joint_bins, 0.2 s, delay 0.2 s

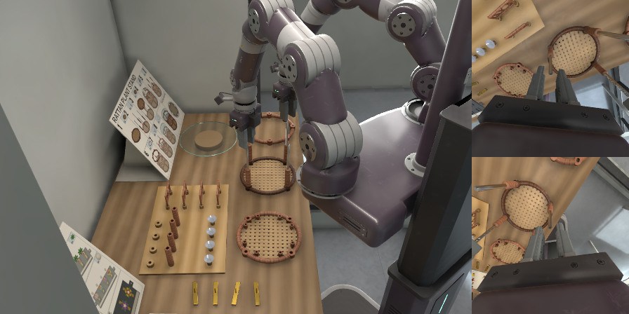R joints -16 35 25 88 0 31 -165, 463 -76 217, 0 0 -100, 0 -100 0, 24. L joints -12 32 32 89 0 28 -156, 450 109 205, 0 0 -100, 20 -98 0, 24. Torso joints 813. Base. Camera -391 744 1010, 63 -44 -63, -61 -79 -5

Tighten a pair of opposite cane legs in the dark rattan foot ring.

128 128 128 128 128 128 128 65 128 128 128 128 128 129 213 65 128 128 128 128
